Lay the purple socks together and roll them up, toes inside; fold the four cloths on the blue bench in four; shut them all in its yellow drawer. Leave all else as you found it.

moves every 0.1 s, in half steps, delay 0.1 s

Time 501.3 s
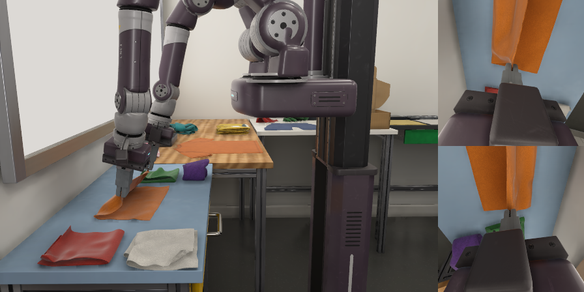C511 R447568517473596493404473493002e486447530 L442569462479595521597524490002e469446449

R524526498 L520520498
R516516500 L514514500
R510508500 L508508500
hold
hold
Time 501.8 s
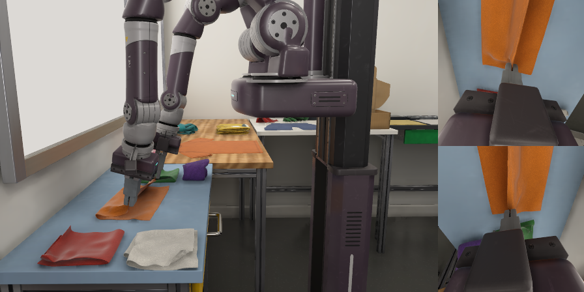C511 R452574516473596493404473493002e490454529 L446574461479595521597524490002e471451449

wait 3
R504502500500502502500 L506502500
R508508500 L512508498
R512512500 L516512498
R512516498 L520516498
R514516498 L520516496
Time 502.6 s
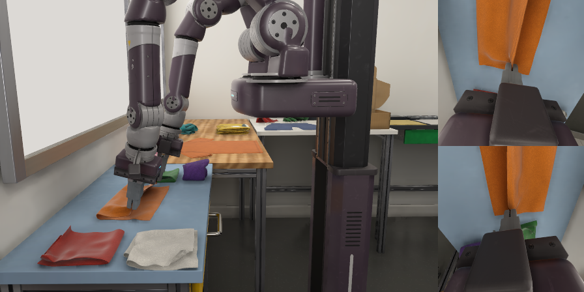C511 R454577516473596493404472494002e492456529 L449577460479595521597524490002e472453448

R514516498 L518514496
R510512500 L514512498
R508508500 L510508498
hold
hold
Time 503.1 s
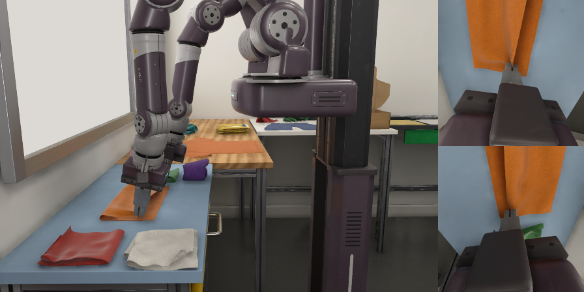C511 R456580516473596493404472494002e493459529 L452580460478595521597524490002e473456448

hold
hold
Re492498494 L504498500
R502498500 L508496500
R504496500 L510494500
R506496500 L512494498
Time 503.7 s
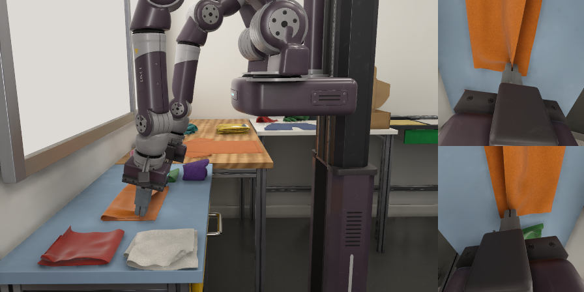C511 R456580516473596493404472494002e492459528 L453580460479595521597524490002e474456447

R506496498 L512496498
R504498498 L512500500
L510502500
R502500500
L504498500
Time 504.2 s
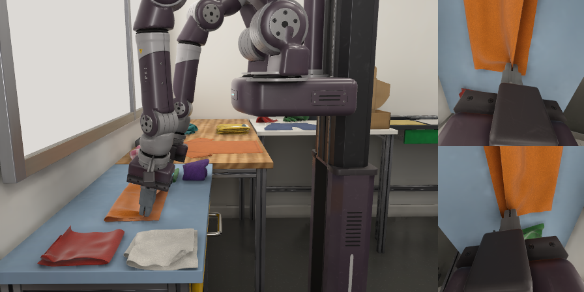C511 R456580515473596493404472494002e492458528 L455580459479595521597524490002e475456447

hold
hold
hold
R502500500500500500520 L502500500500500502520
hold
hold
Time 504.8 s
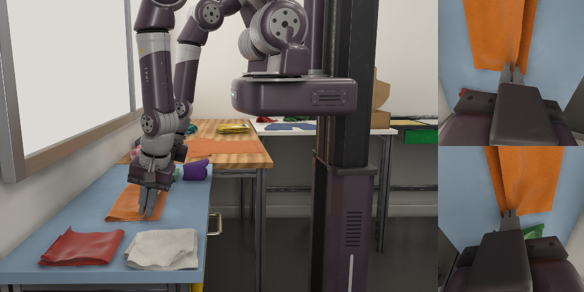C511 R457580515473596493404472494018e492459528 L456580459478595521596525490022e476456447

R502498502 L500498502
Re486496490
hold
R502494500 L504494500
R504488500 L504488500
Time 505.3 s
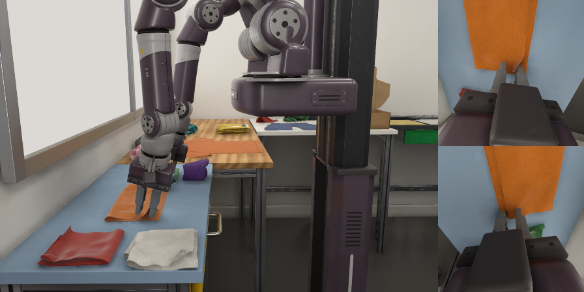C511 R457580515473596493404472494022e492458528 L455580459478595521596525490022e476456447

R504480502 L506482498
R504474504 L506474498
R506476502 L506474498
R506482502 L504482500
R502488502 L502490500
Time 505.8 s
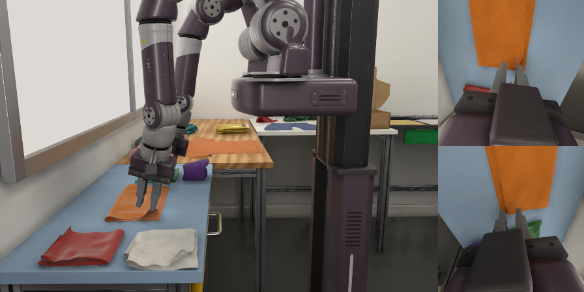C511 R458574515473596493404472494022e493453528 L457574458478595521596525490022e477450446

L500494500
hold
hold
hold
hold
hold
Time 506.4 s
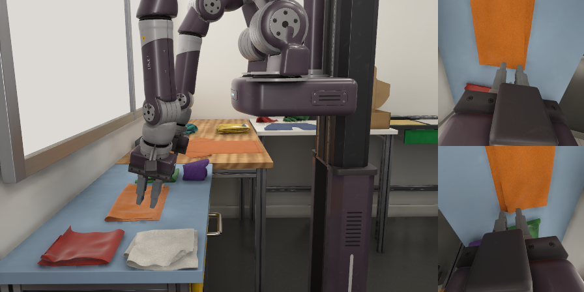C511 R457573516473596493404472494022e493452528 L456574458478595521596525490022e477450446

hold
Re458486477
hold
R502498500500500502540 L502498502500500500508
R502496498500504500540 L504496500
R498494494496512496528 L504496498500500498500
R496492490494520494500 L506494496
R494490486492528494500 L506492496500500496500
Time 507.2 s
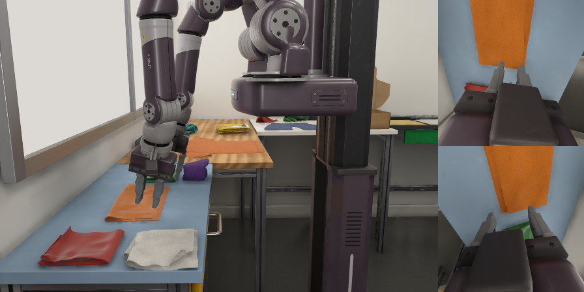C511 R457573515474596493404474500070e492451527 L457573458479595521597524490030e477449446

R496490484490530492500 L506488494500498496500
R494490484490530492500 L508488494500498496500
R494488484490530492500 L508488494
R494488484490530492500 L508490496500498496500
R494488484490530494500e494494498 L506490496
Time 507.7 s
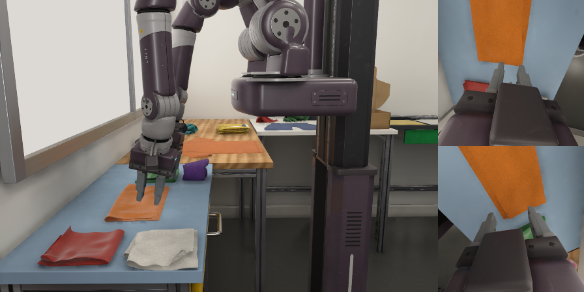C511 R455570511478597492405481526070e489449526 L458571456481596521597521491030e477447445

R494490484490530492500e502498502 L506492494500498496500
R494490484490530492500 L506490494
R494492484490530492500 L510490496500500496500
R494494480492532492500e506506498 L508490496500500496500
R494498480496534494500 L508490496500498496500
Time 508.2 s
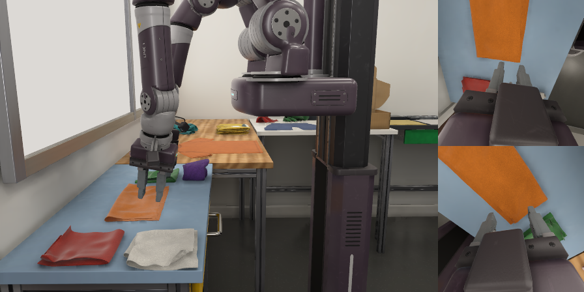C511 R453568506482598488416491553070e489448525 L460568455484596521598518493030e476444443

R494502480500532494500 L508490494
R494506480500532494500 L508492494500498496500
R494508478500532494500 L508492496
R494508478502532494500 L510490496500498496500
R494508480502534494500 L510490496
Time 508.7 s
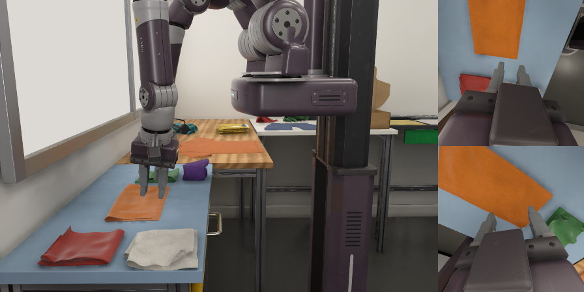C511 R451570499486599492438497578070e482449517 L461566453487597521599514494030e475441442

R494508480502534494500 L510492496502500498500
R494508478500532494500 L508492498
R494508478500532494500 L508490498502500498500
R494508478500532494500 L508490496502500498500
R494508478502532494500 L512490496502500498500
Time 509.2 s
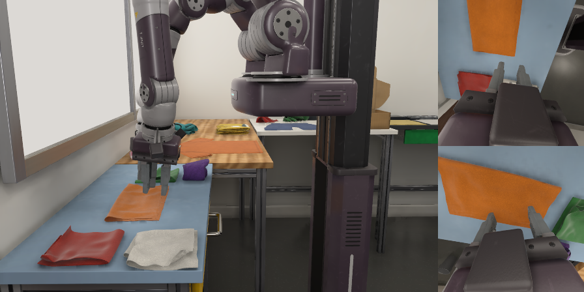C511 R448572493491600497465499594070e481454512 L463564451489597522599512495030e475438439

R496508480502532494500 L512490496502500498500
R496508480500532494500 L510492496502502498500
R496506484500528494500 L508494498502502498500
R496504488500520496500 L506494500502500498500
R498502492500510498500 L504496500
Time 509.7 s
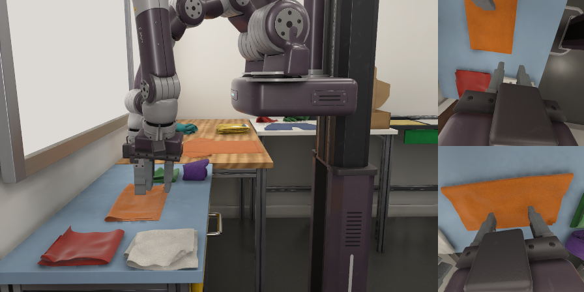C511 R447575488497600500493499600070e479459509 L465562450491597524599511494030e475437437

R502500498500504500500
hold
hold
hold
hold
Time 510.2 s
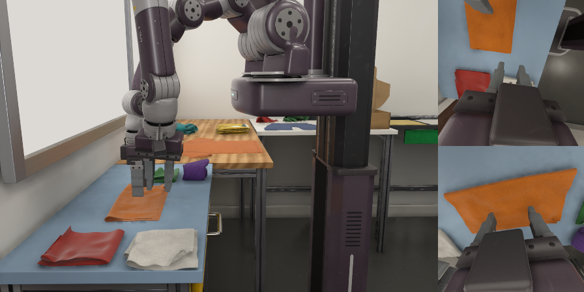C511 R447575487497600501496499600070e479459508 L466562450491597524599510495030e475437437

hold
R500500504
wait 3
R502504500
R502512500
R500518500
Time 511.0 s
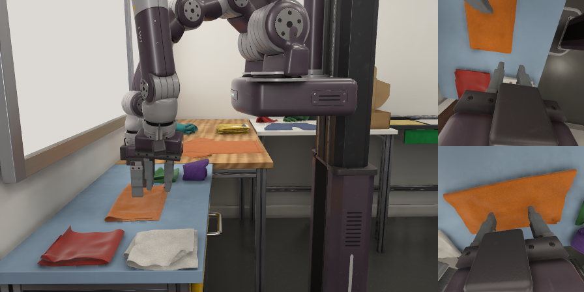C511 R446576487497600501496499600070e478460508 L466562450491597524599510495030e475437437

R500520500498500502500
R502518502
R500512502
hold
hold
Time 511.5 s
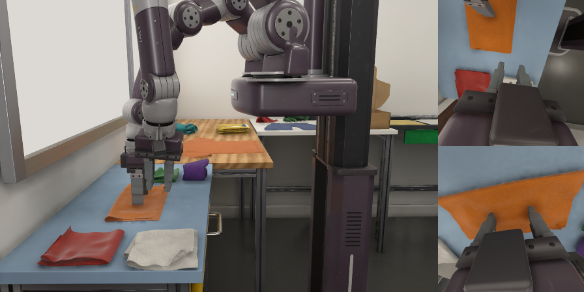C511 R446581487496600500496500600070e478464508 L466562450491597524599510495030e475437437

hold
hold
R502500500
R502506500
R502506502
R502504502
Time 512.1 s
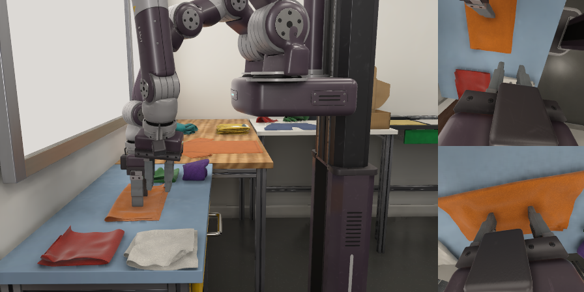C511 R446582487496600500496500600070e478465508 L466562450491597524599510495030e475437437

hold
hold
R502500502
L502498502
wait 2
R502500502500498500500
R502500504500492500500
R502500504500484500500
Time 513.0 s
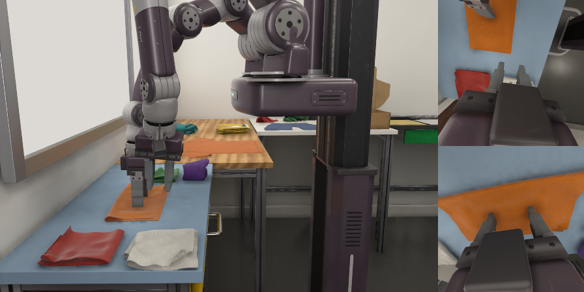C511 R446582487496600500496500600070e478465508 L466562450491597524599510495030e475437437

R502500504500476500500
R502500506500472500500
R500500506500474500500
R500500506500474500500
R502500506500474500500
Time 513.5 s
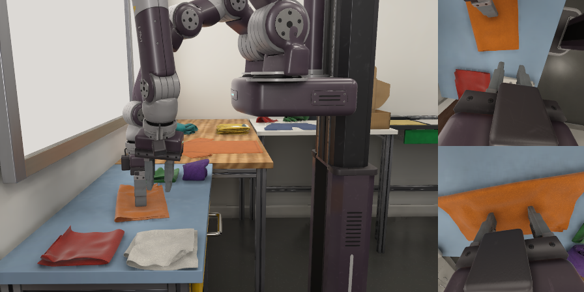C511 R446582488497600499473500596070e477465508 L466562450491597524599510495030e475437437

R502500506500474500500
R500500504500472500500
R500500504500472500500
R500500504500474500500
R500500506500474500500
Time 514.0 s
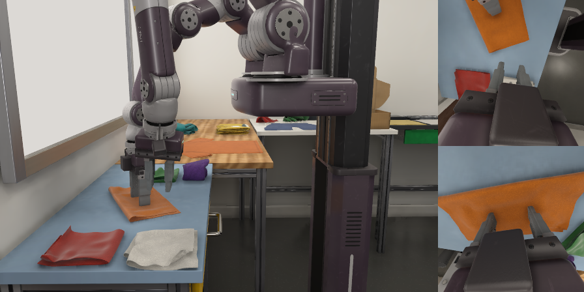C511 R446582488497600498449500586070e477465509 L466562450491597524599510495030e475437437

R500500506500474500500
R502500504500474500500
R502502504500472500500
R500500504498472500500
R500500504498474500500
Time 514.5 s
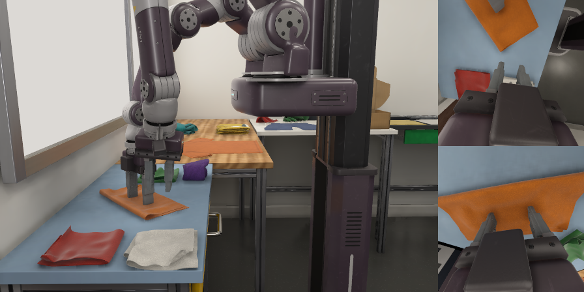C511 R446582489498600498429500571070e476465510 L466562450491597524599510495030e475437437

R500500504500474500500
R500500504500474500500
R500500504500474500500
R502500504498472500500
R502500504498472500500
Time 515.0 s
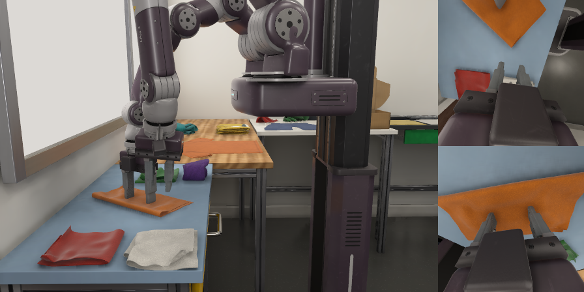C511 R445582490498600498415500553070e476465510 L466562450491597524599510495030e475437437

R500500506500474500500
R500500504500474500500
R500500504498472500500
R500500504498472500500
R500500504500474500500
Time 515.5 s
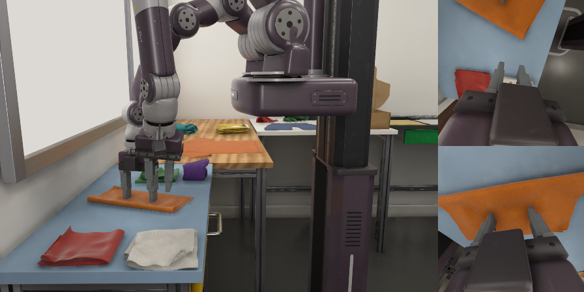C511 R445582491499600497404500527070e475464511 L466562450491597524599510495030e475437437

R500500504500474500500
R502500504500474498500
R502500502500478498500
R500500502498482500500
R500500502498488500500
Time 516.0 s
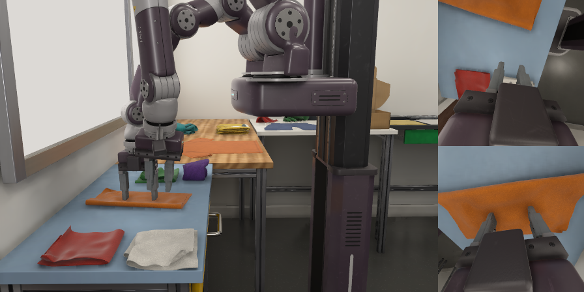C511 R445582492500600497400500505070e475465512 L466562450491597524599510495030e475437437

R502500502
hold
hold
R502482502
R502470502
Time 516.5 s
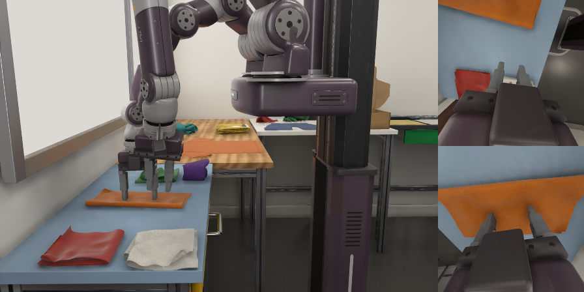C511 R445581492500600497400500501070e475463512 L466562450491597524599510495030e475437437

R502476500
hold
hold
hold
R514494506500502502494 L504504514
R530488510 L508510530498502500500
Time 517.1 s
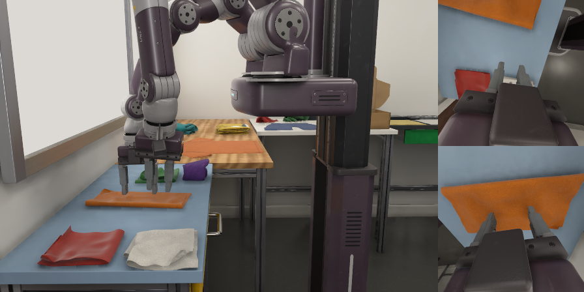C511 R445578492500600497400500501068e476460512 L466562450491597524599510495030e475437437

R544482513500502504494 L513512542496502500500
R552480515500504504500 L515516550496502500500
R556484515500504504494 L515518554498502500500
R556490515500504502500 L515518554498502498500
R556496515500506502494 L515522552496502498500
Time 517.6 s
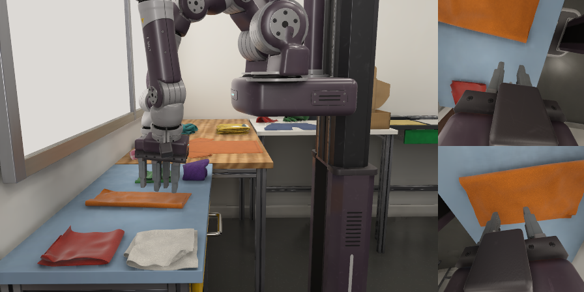C511 R458574495496600497400496504052e483452512 L469567463493597522599509493030e476442451

R554504515500506502500 L515526550496502498500
R556510517500506502494 L513530546496502500500
R556512517502506502500 L513534542496502498500
R546508513502504502494 L512528532
R530506510500504502500 L510518522
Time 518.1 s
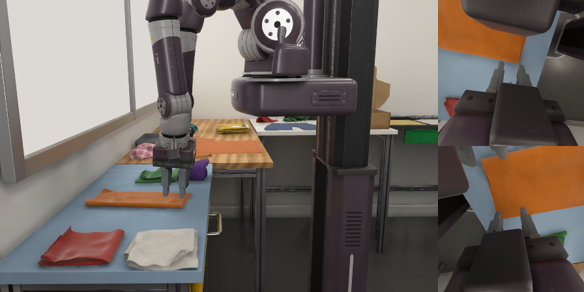C511 R471576499494600497401494510040e490452512 L471574474495598518599507491030e477448463

R516504506 L504508510500502500500
hold
hold
hold
L502498502
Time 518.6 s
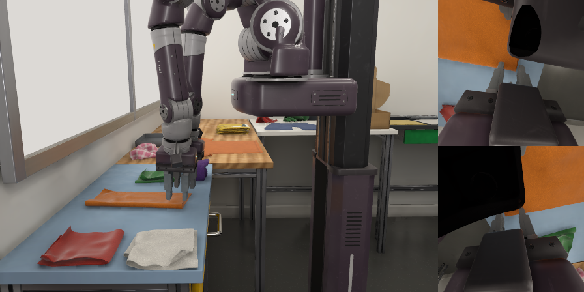C511 R475577500493600497401494511034e494453514 L472577477496598518599506490030e477451466

R504498500
R504502500 L502502502
R502506498 L502506500
R502512496 L502510500500500502500
R504516496 L504514500
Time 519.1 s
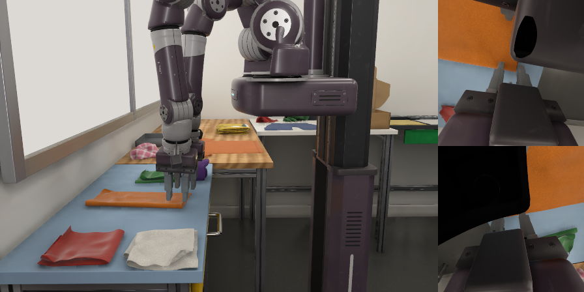C511 R475578500493600497401494511034e494454513 L473578477495598518599507490030e477453466

R506516498 L504514502
R504512498 L504512502
R502506500 L502506502
hold
R502500500
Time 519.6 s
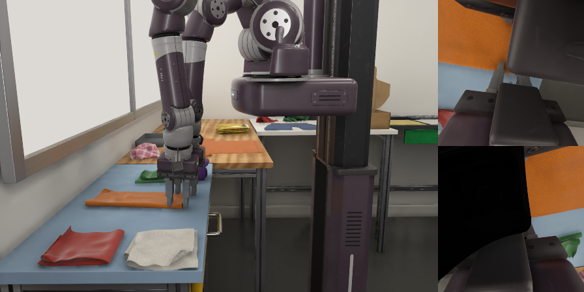C511 R476582499493600497401494511034e494457513 L473581477495598518599507490030e477455466

hold
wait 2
L502500500
R502500502 L502502500
R502504502 L502504502
R502504500 L500504502
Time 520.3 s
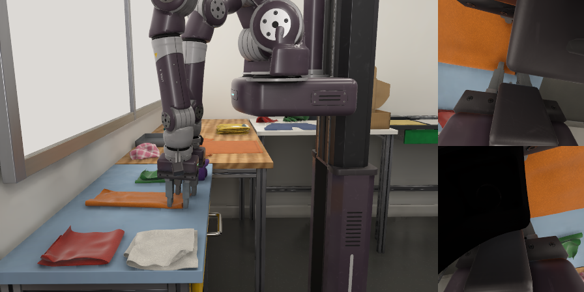C511 R476582499493600497401494511034e494458513 L473582477495598518599507490030e477456466

R500502500
R500502500 L500502500
R502502500
hold
hold
R500502500500500498497 L500502502500500502497
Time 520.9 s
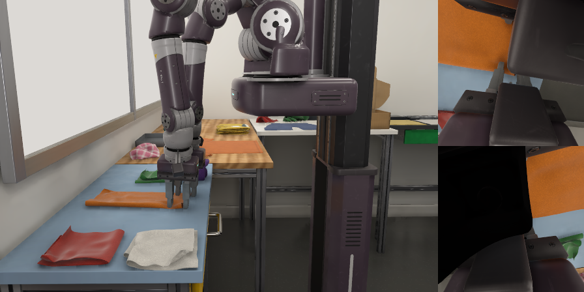C511 R476583499493600497401494511034e494458513 L473582477495598518599507490030e476456467

R496502500
R496502502500500500497 L494502502502500502497
R494502502 L492502502
R494504502500500500497 L488502502500500502497
L490502502
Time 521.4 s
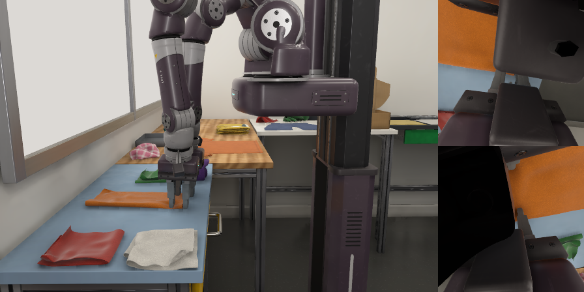C511 R475583499494600498401494511025e492458512 L473582477495598518599507490023e476456467

R496502502500500500497 L494500500500500502497
R494502502 L492502500
R494502500498500500497 L496502500500500500497
hold
R500502502500500500497 L498502500500500502497
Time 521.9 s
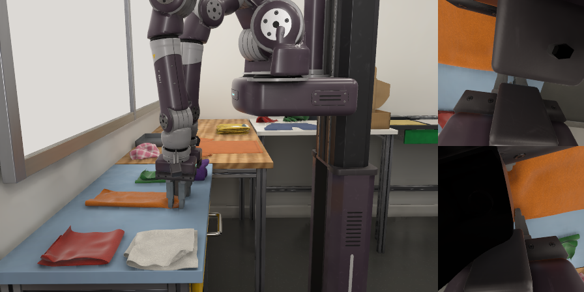C511 R473582499493600497401494512019e491458512 L472582478495598518599506490017e475457467

hold
R500504500500500500497 L496502500500500502497
hold
R502504500500500498497 L496502500500500502497
hold
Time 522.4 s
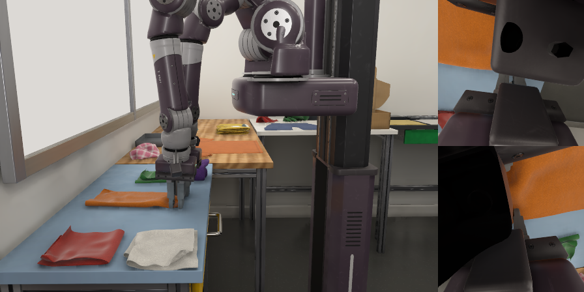C511 R473582499493600497401494511012e491458512 L472582477495598518599507491010e476457467

R500504502500500500497 L494502500500500502497
hold
R502504502500500500497 L500502500500502500497
hold
R502504502500500498497
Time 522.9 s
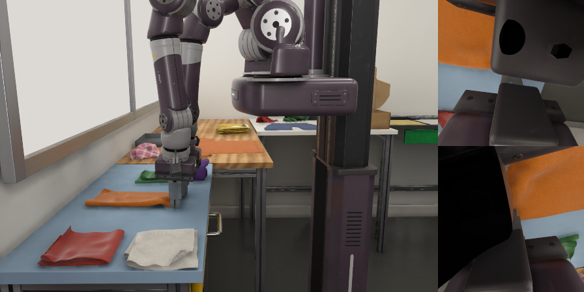C511 R473582499493600497401493511005e491458512 L471582478495598518599507490002e476457466

hold
hold
L500500500500500500508
hold
R502504502500500500508
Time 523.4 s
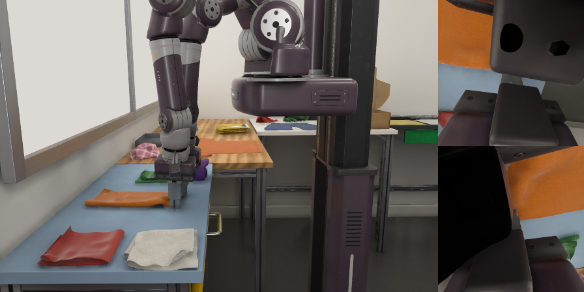C511 R473582499494600497401494511003e490458512 L471582477495598518599507490002e475457466

hold
hold
R502504502500500500504 L502502502500500500504
R502502502 L500502502
hold
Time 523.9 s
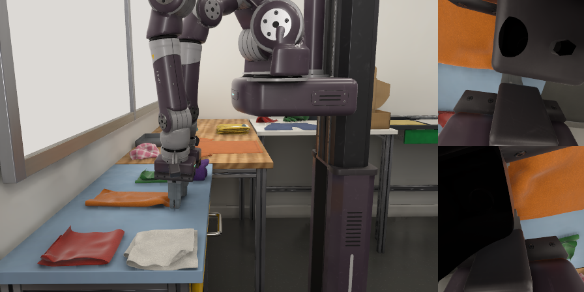C511 R473582499494600497401494511003e491458512 L471582477495598518599507490002e475457466

L500500502
hold
hold
L500502502
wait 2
R500496502 L498494502
R500488502 L498488502
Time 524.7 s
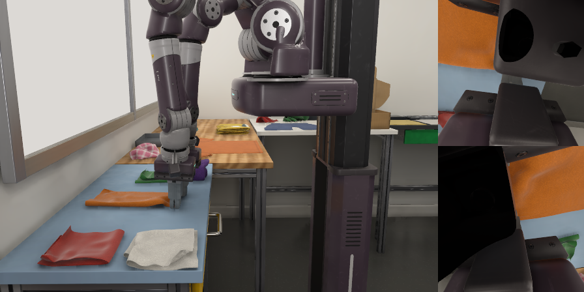C511 R473582499494600497401494511003e491458512 L471582478495598518599507490002e475456467

R500480500 L500480500
R500476500 L502474500
R500478500 L502478500
R500486500 L500486500
R500494500 L500492500
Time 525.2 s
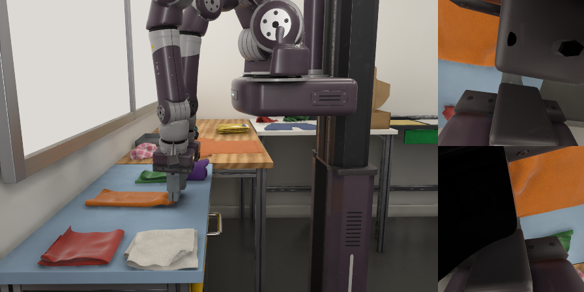C511 R472577499494600497401494511003e491453512 L470577478495598518599507490002e476451466

R502498502
hold
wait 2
L502500502
R496492502 L496492502
R486480502 L486480502500500502500
